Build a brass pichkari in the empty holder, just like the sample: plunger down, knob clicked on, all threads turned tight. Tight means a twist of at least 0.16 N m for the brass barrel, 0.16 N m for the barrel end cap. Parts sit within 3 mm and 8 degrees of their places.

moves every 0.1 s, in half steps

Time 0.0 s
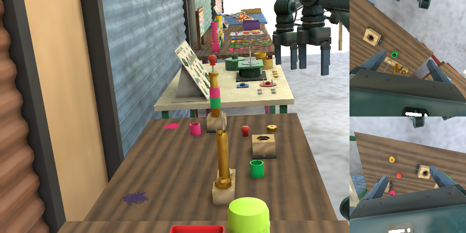C517 R595584655499600500524500403110e646522710 L594573568501600500524500403110e647530516

hold
R500500502
R501500510
R501502524500502500500
R504506540500504502500
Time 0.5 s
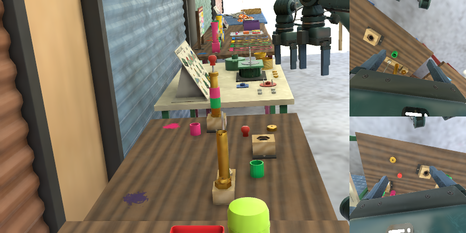C517 R595584658499600500523500403110e647523712 L594573568501600500524500403110e647530516

R509510554502506502500e530522534
R514516563502506500500e534530540
R516522565500504500500e537542546
R520532565498502498500e537556550
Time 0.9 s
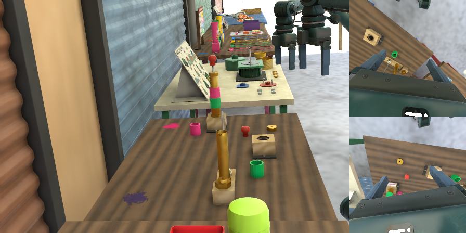C517 R597588671498600500519501402110e654530721 L594573568501600500524500403110e647530516

R526540559498500496500e533568548
R529548546496496496500e529578544
R528556528496490494500e518586539
R527562510496486494500e504592528
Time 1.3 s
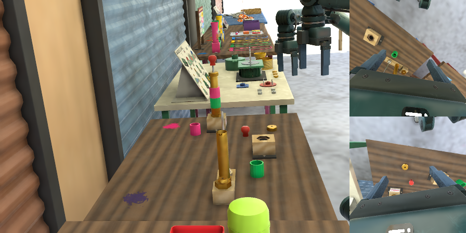C517 R603598681501600497522496403110e660547730 L594573568501600500524500403110e647530516

R524562495496480496500e493596518
R519558477496474498500e481594509
R514552461496470498500
R509546451498468500500e457586491
